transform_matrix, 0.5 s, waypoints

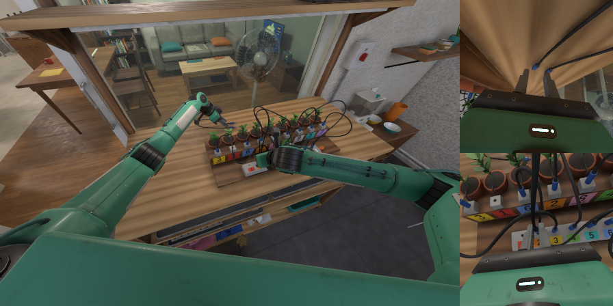R 568 -72 92, 62 30 -72, 43 -90 0, 11. L 834 115 50, 25 -58 -77, 92 40 0, 31. Base. Head 6 49. Camera 134 8 604, 65 7 -76, 11 -99 0
right matrix: 0.654 0.431 0.622 0.568 0.309 -0.902 0.301 -0.072 0.691 -0.005 -0.723 0.092; gripper: 0.011
left matrix: -0.308 0.917 0.253 0.834 0.707 0.398 -0.584 0.115 -0.636 -0.001 -0.772 0.050; gripper: 0.031
base: 0.000 0.000 0.000
head: 0.113 0.854

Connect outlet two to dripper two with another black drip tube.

right matrix: 0.654 0.431 0.622 0.566 0.309 -0.902 0.301 -0.072 0.691 -0.004 -0.723 0.078; gripper: 0.000
left matrix: -0.308 0.917 0.252 0.834 0.707 0.398 -0.584 0.115 -0.636 -0.001 -0.772 0.050
head: 0.115 0.853
